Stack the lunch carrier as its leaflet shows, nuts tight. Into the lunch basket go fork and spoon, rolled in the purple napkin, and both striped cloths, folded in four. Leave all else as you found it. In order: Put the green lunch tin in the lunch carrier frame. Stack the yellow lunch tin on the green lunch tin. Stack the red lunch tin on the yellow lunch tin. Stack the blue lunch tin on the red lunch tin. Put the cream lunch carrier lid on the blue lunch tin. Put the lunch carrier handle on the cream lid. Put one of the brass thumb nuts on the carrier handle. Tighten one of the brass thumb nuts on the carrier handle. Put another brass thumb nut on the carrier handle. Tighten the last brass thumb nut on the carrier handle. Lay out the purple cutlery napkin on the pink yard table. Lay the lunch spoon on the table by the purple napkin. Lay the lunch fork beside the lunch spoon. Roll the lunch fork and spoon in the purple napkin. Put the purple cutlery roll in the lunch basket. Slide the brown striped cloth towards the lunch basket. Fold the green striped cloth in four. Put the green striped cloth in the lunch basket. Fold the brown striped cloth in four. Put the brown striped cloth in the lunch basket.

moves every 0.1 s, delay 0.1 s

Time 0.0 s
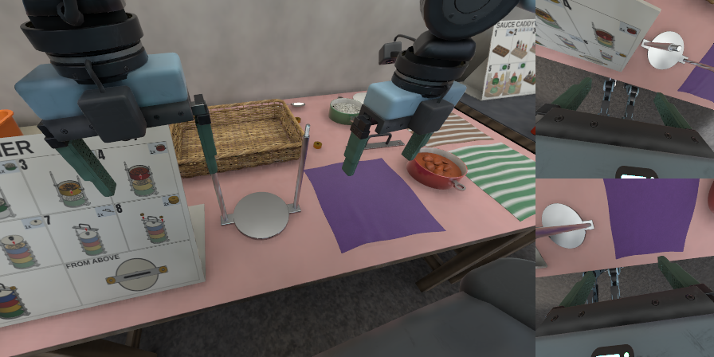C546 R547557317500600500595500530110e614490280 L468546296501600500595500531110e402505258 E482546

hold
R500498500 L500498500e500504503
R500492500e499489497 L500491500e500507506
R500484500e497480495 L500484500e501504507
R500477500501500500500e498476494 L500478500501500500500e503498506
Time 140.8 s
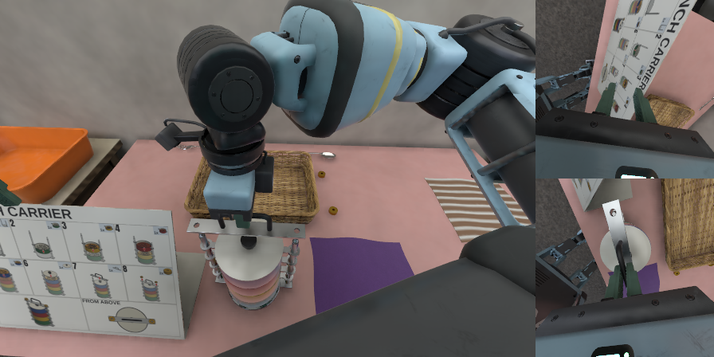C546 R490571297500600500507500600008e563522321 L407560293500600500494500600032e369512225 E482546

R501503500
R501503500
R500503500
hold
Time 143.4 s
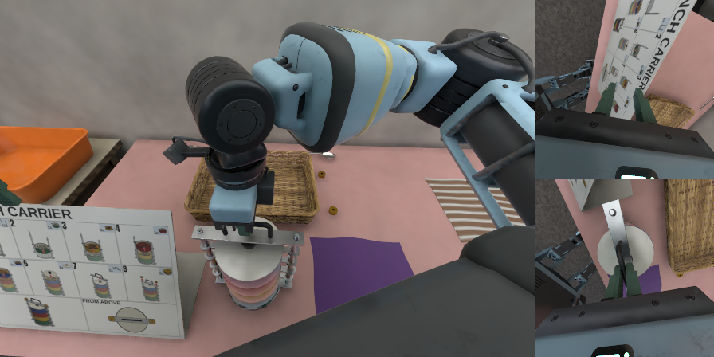C546 R490577297500600500508500600008e563526322 L407560293500600500494500600032e369512225 E482546

R500502500
R500502500
R500502500
R500502500
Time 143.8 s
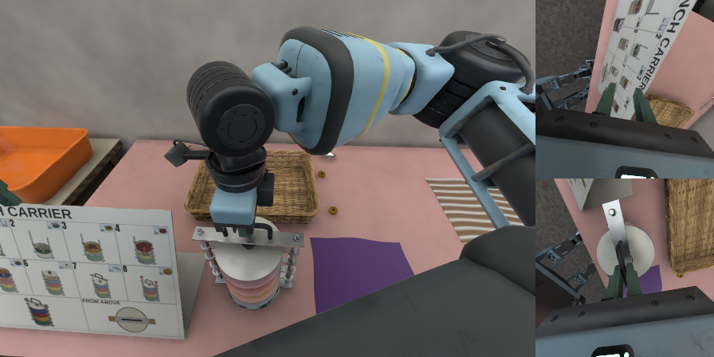C546 R490578297500600500508500600008e563526322 L407560293500600500494500600032e369512225 E482546

R500502500
R500502500
R500500500500500500500
hold
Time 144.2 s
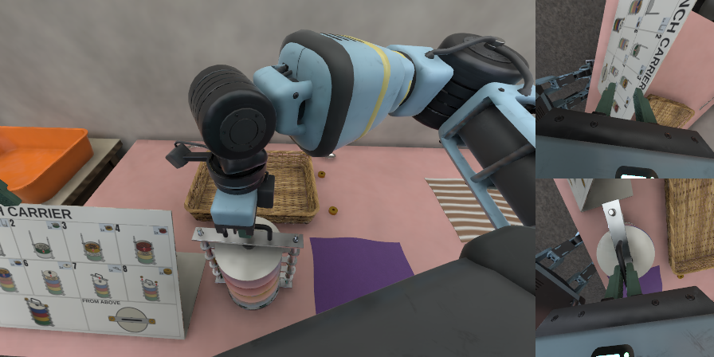C546 R490579297499600500508500600008e564527322 L407560293500600500494500600032e369512225 E482546

hold
R500499500500500499500
hold
hold
R500500500500500500525
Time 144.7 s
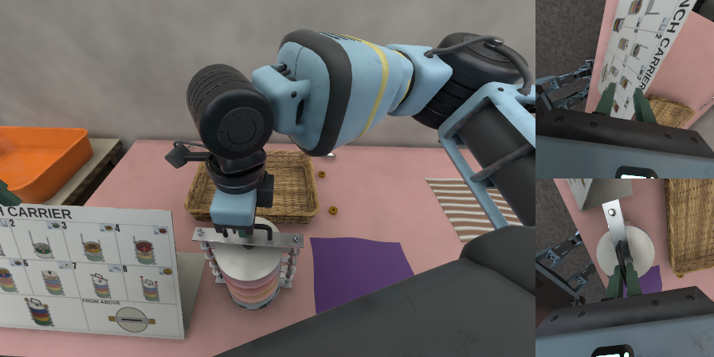C546 R490578297500600500508500600008e563527322 L407560293500600500494500600032e369512225 E482546

hold
hold
hold
hold
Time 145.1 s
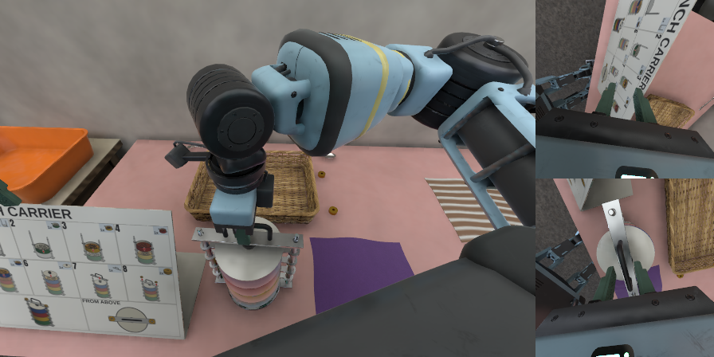C546 R490578297500600500508500600033e563527322 L407560293500600500494500600032e369512225 E482546

hold
R500492500
R501484500
R503478502
R506476505
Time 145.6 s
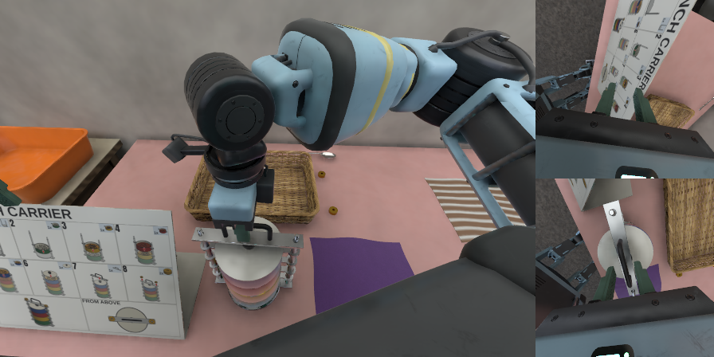C546 R490575297500600500508500600033e563525322 L407560293500600500494500600032e369512225 E482546

R514481513
R522490520
R528498525
R531502527
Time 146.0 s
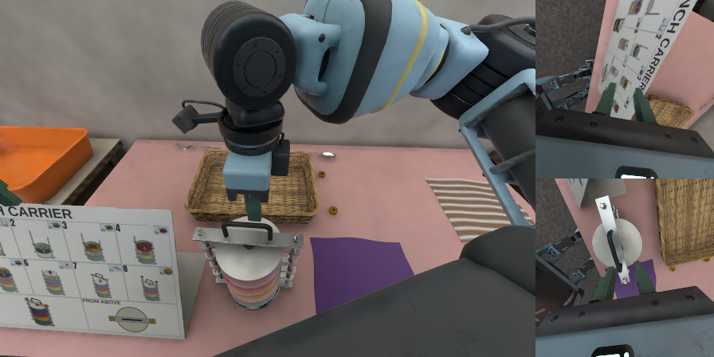C546 R496567303500600500508500600033e571523321 L407560293501600500494500600032e369512225 E482546

R532503527e536506494
R532504528e535505492
R531505527
R531508526500500500503
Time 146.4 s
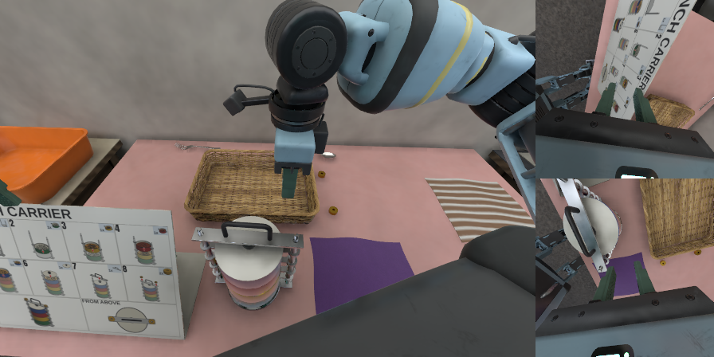C546 R510568315500600500508500600033e586526318 L407560293501600500494500600032e369512225 E482546

R529514525
R528519523500500500503
R527523521
R527525519500500500503
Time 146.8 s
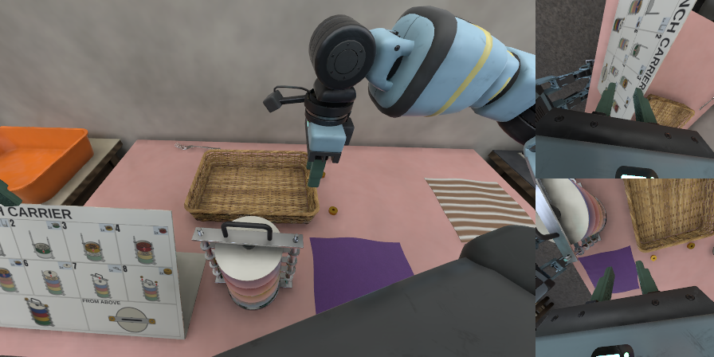C546 R523574326500600499508501600039e599532314 L407561293501600500494500600032e369512225 E482546

R527526519
R526526520501500500503e519509489
R526526520
R526526520
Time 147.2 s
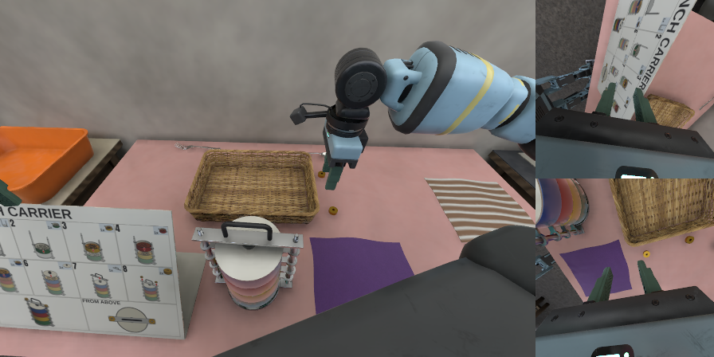C546 R536586334500600500508500600045e609538310 L407560293500600500494500600032e369512225 E482546

R526526519
R526527519500500500505
R523529518
R518531515
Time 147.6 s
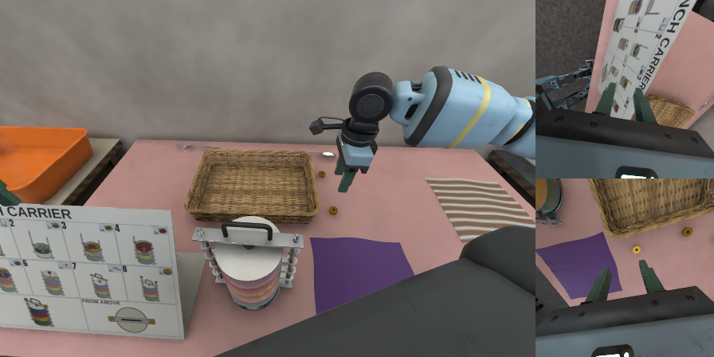C546 R548597343500600500508500600050e615542305 L407560293500600500494500600032e369512225 E482546

R511535511
R505537508e498509501
R501535506
R500530504
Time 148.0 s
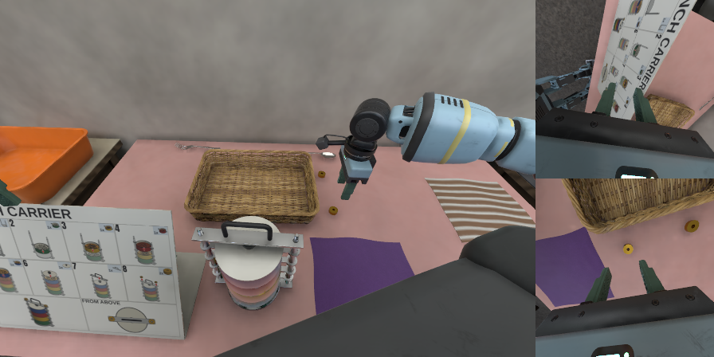C546 R553613348500600500508500600050e616547304 L407560293500600500494500600032e369512225 E482546

R500524502
R500516502
R499508501
hold
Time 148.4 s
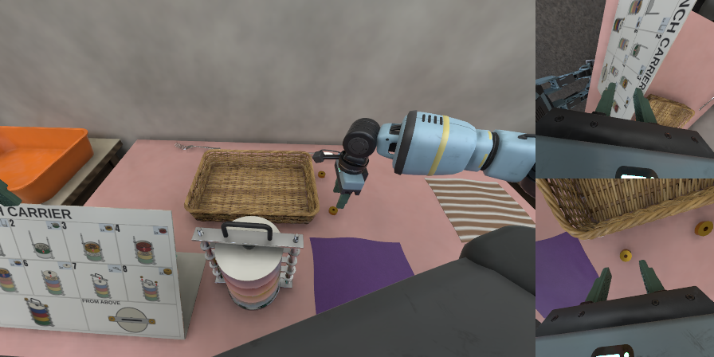C546 R553624349500600500508500600050e614551305 L407560293500600500494500600032e369512225 E482546

hold
hold
R500506501
R501513501
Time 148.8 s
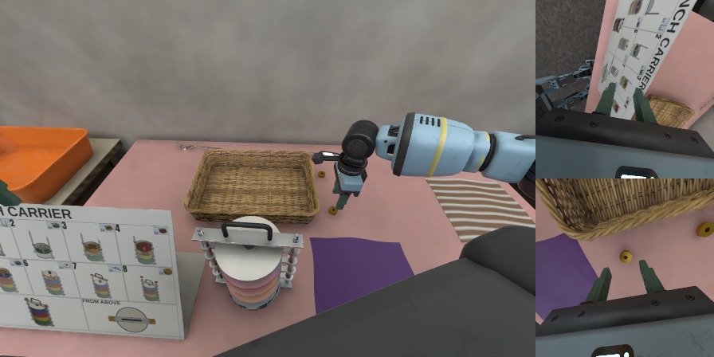C546 R553624350500600500508500600050e614551305 L407560293500600500494500600032e369512225 E482546

R501517501
R500516501
R500516500
R500514501
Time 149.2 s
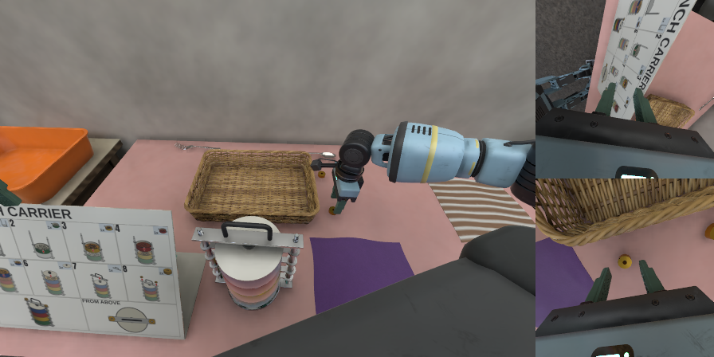C546 R553632350500600500508500600050e613554306 L407560293500600500494500600032e369512225 E482546

R500509501
R500503500
hold
hold
hold
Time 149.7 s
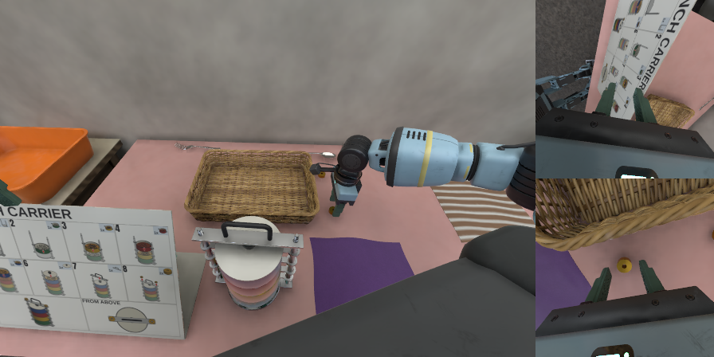C546 R553635350500600500508500600050e612556306 L407560293500600500494500600032e369512225 E482546

R500502500
R500504500
R500505500
R500505500
R500505500
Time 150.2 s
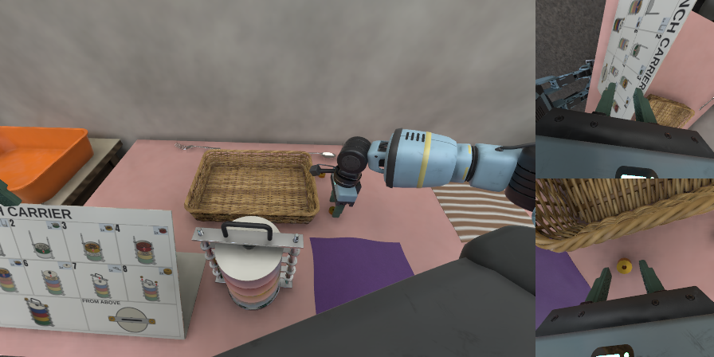C546 R553636350500600500508500600050e612556306 L407560293500600500494500600032e369512225 E482546

R500505500
R500505500
R500505500
R500504500
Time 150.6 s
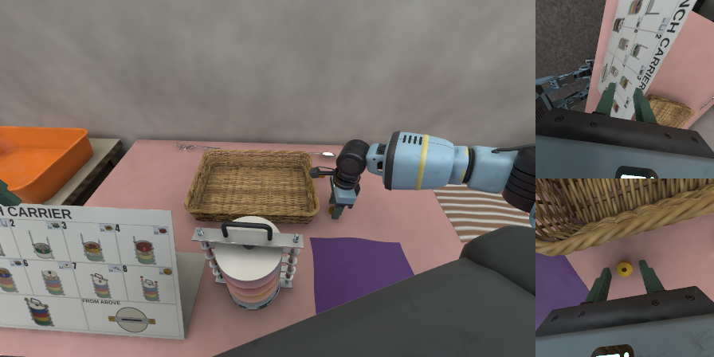C546 R553638350500600500508500600050e611557306 L407560293500600500494500600032e369512225 E482546

R500504500
R500503500
hold
hold
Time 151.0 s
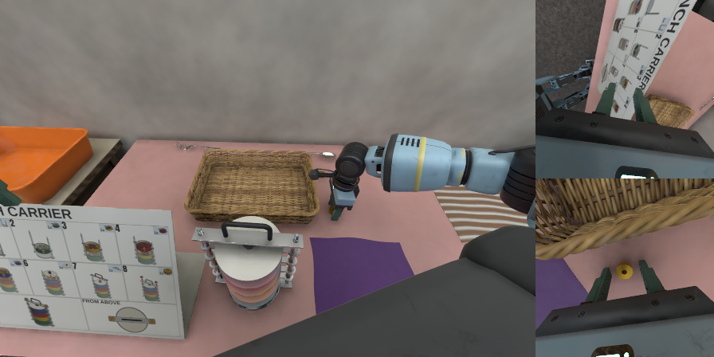C546 R553640350500600500508500600050e611558306 L407560293500600500494500600032e369512225 E482546

R500500500500500500496
hold
R500500500500500500496
R500500500500500500496
hold
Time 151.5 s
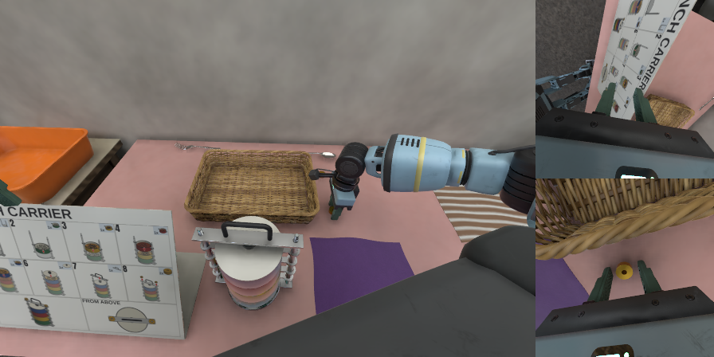C546 R553640350500600500508500600045e611558306 L407560293500600500494500600032e369512225 E482546

R500500500500500500496
hold
R500500500500500500496
hold
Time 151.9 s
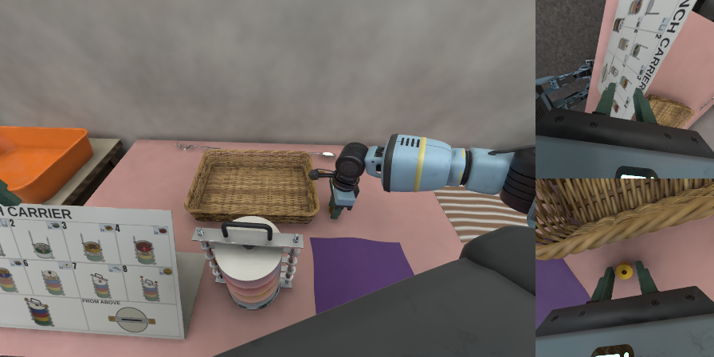C546 R553640350500600500508500600038e611558306 L407560293500600500494500600032e369512225 E482546

R500500500500500500496
hold
R500500500500500500496
hold
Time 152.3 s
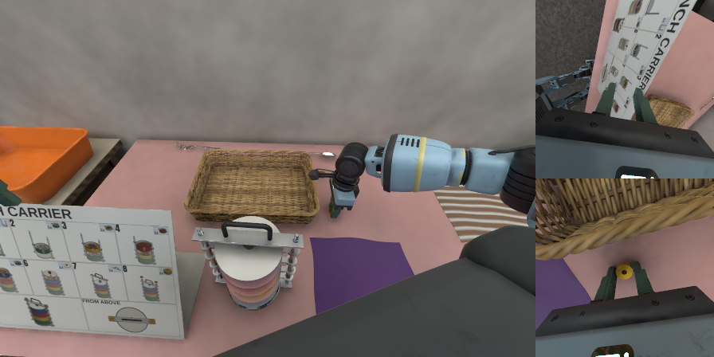C546 R553640350500600500508500600030e611558306 L407560293500600500494500600032e369512225 E482546

R500500500500500500496
hold
R500500500500500500496
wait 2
R500492500e502493500
R501482500
R502472500
